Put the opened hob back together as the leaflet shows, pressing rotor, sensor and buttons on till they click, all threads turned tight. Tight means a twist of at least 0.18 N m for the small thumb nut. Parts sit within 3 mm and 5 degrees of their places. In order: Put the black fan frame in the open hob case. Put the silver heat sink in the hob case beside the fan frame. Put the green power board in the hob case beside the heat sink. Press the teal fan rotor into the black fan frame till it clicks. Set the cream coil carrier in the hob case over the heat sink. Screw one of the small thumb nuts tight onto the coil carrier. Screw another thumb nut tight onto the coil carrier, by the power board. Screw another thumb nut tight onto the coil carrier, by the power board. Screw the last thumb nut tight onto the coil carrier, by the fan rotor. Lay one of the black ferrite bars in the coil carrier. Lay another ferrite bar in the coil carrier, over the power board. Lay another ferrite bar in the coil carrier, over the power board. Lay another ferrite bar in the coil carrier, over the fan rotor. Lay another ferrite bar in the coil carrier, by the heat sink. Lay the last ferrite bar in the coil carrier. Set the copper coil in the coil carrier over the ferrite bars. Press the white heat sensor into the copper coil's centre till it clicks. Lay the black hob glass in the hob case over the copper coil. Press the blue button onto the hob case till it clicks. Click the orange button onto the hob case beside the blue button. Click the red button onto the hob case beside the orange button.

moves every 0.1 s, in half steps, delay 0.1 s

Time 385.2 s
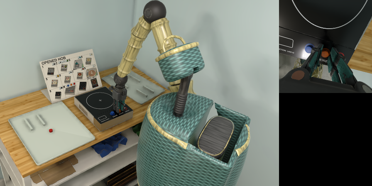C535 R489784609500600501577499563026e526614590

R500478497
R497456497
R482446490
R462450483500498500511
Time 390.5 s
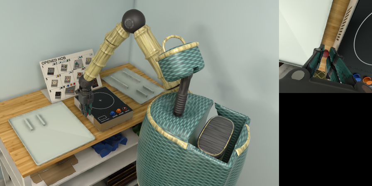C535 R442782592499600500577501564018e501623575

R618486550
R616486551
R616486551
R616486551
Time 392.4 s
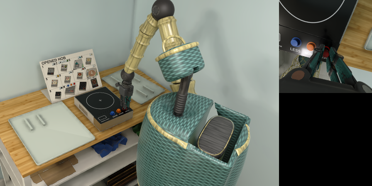C535 R499781617500600500577500564018e537611594

R498518499
R498520499
R500516500
R501512498
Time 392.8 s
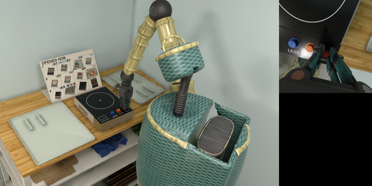C535 R499783617500600500577500564018e534613595

hold
hold
R500510500
R500518500
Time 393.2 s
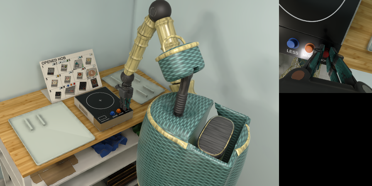C535 R499785617500600500577500564018e533614596

R500526500
R498530499
R498532499
hold
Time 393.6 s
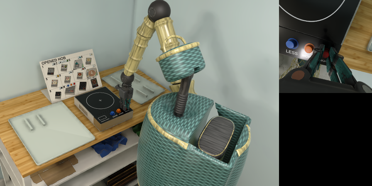C535 R499785617500600501577500564018e532614596

hold
R500512500
R500498500e509498502
R498496499e510496501
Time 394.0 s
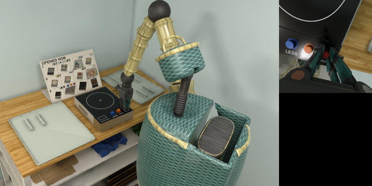C535 R499786617500600500577500564018e532615597

R498494499
hold
hold
R498494499500500500514
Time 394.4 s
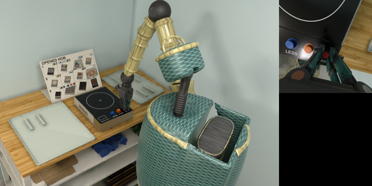C535 R499786617500600500577500564018e533615597

hold
hold
hold
hold
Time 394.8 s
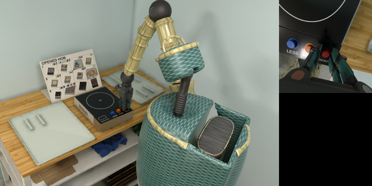C535 R499785617500600500577500564032e534614596

hold
R501500498
hold
hold
R500480500
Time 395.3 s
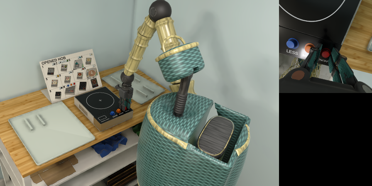C535 R499785617500600500577500564032e534614597

R500456497
R505428491
R511412483500500500540
R519408474500500500540
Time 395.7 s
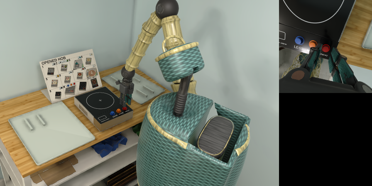C535 R500773616500600500577500564032e541608592

R526414467498500499540
R522434471498500499540
R515456479498500499540e550478472
R506480490e527490489
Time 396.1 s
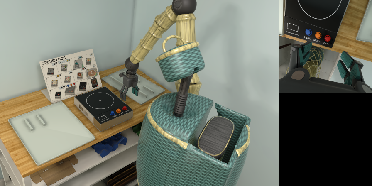C535 R505757609500600500577500564094e559598579

Re508498499
hold
R500500500
hold
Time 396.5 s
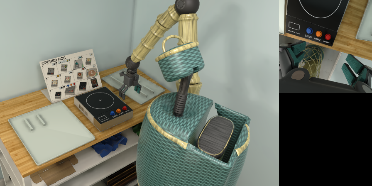C535 R505755609500600500577500564112e562597578

hold
hold
hold
hold
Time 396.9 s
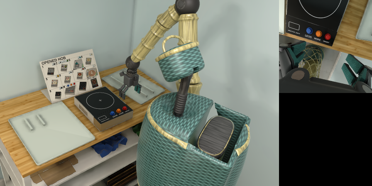C535 R505755609500600500577500564112e562597578

hold
hold
hold
hold
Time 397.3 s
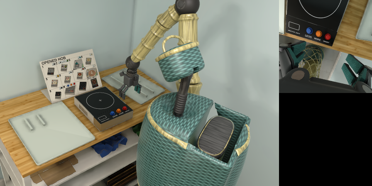C535 R505755609500600500577500564112e562597578

done
